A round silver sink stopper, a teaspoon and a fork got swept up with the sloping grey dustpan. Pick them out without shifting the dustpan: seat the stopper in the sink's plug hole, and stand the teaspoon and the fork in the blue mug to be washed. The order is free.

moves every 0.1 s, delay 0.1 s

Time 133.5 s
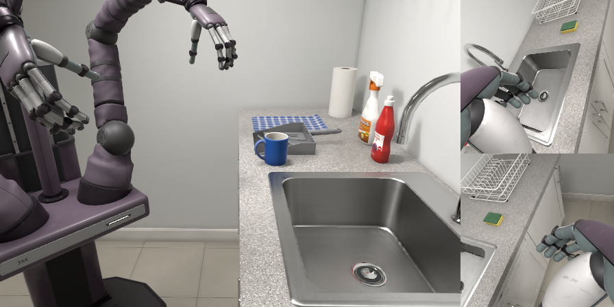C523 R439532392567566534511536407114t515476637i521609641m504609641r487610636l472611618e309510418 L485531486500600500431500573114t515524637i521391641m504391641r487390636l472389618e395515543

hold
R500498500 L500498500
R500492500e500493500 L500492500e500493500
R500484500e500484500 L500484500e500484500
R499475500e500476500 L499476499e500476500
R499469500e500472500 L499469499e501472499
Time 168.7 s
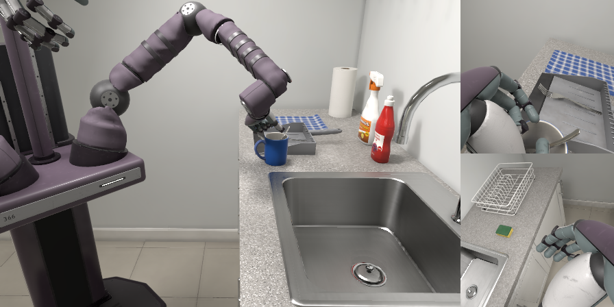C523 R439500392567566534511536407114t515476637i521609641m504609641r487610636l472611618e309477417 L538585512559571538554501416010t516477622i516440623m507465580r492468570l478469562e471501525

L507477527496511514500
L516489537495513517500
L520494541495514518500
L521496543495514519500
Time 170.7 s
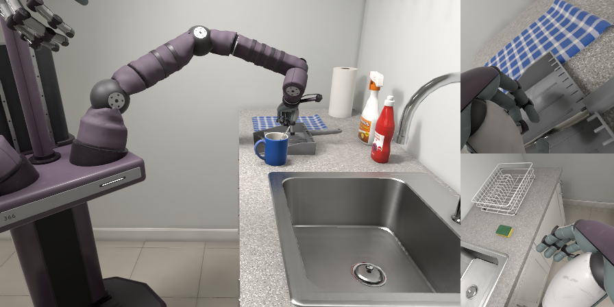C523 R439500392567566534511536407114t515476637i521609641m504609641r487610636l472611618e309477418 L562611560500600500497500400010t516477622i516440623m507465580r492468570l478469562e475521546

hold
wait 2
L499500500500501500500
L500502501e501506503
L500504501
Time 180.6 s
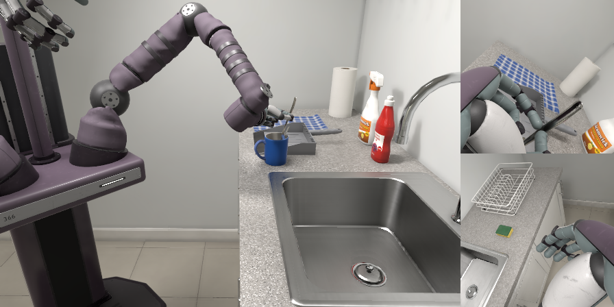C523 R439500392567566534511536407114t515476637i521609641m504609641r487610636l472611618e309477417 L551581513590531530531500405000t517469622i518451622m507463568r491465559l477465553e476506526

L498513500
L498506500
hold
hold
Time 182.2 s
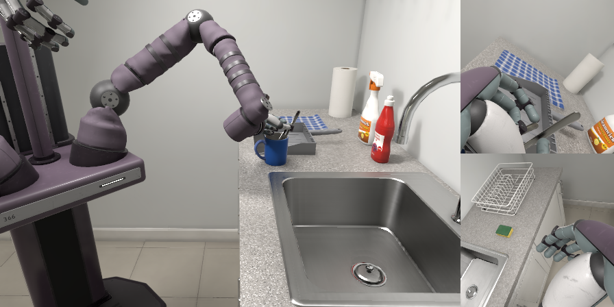C523 R439500392567566534511536407114t515476637i521609641m504609641r487610636l472611618e309477417 L551585513590531530531500405010t516477622i516440622m507464576r491468567l478467559e477509526

Lr500500502l500502503
Lm499500502r500500502
hold
Lm500500501
hold
L498497500t499506500i499494500
L492490498t497510500i499489500
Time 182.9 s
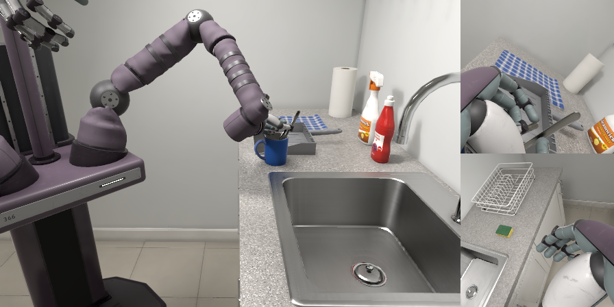C523 R439500392567566534511536407114t515476637i521609641m504609641r487610636l472611618e309477417 L551585513590531530531500405011t516478622i516438623m507465580r491468570l478469562e477509526

L485481496t497509500
L477470496t499506500
L472463499t501503500
L470460507t502502500
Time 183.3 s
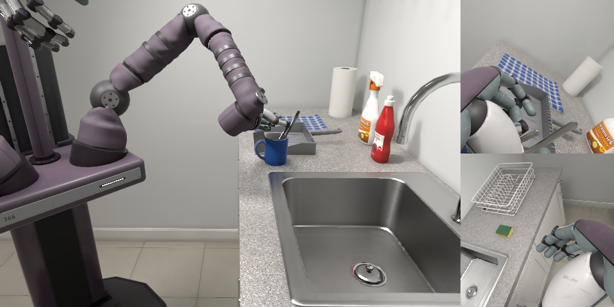C523 R439500392567566534511536407114t515476637i521609641m504609641r487610636l472611618e309477417 L545578512590531530531500405026t514487622i515429623m507465580r491468570l478469562e472502525

L471460514
L473463519
L476467520
L480472518
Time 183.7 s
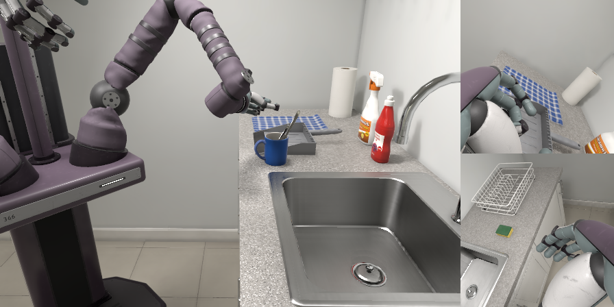C523 R439500392567566534511536407114t515476637i521609641m504609641r487610636l472611618e309477417 L537566517590531530531500405027t515488622i515428623m507465580r491468570l478469562e457488524

L484477515
L489485511
hold
hold
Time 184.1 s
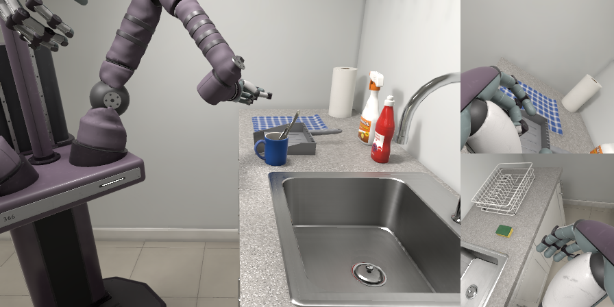C523 R439500392567566534511536407114t515476637i521609641m504609641r487610636l472611618e309477417 L533560521590531530531500405027t515488622i515428623m507465580r491468570l478469562e446482521

hold
hold
hold
hold
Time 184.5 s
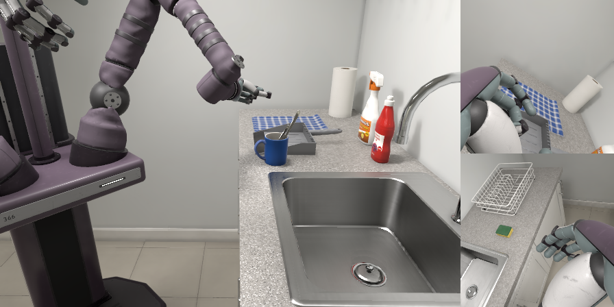C523 R439500392567566534511536407114t515476637i521609641m504609641r487610636l472611618e309477417 L532560521590531530531500405027t515488622i515428623m507465580r491468570l478469562e446481521

hold
hold
hold
hold
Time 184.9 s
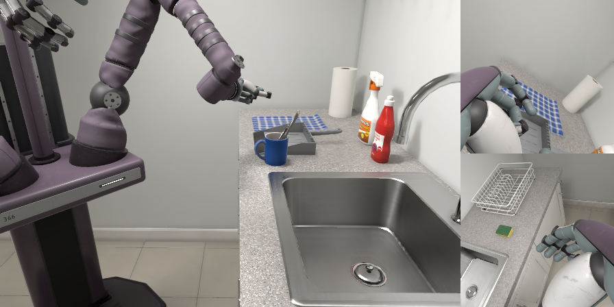C523 R439500392567566534511536407114t515476637i521609641m504609641r487610636l472611618e309477417 L533560521590531530531500405027t515488622i515428623m507465580r491468570l478469562e446482521

done
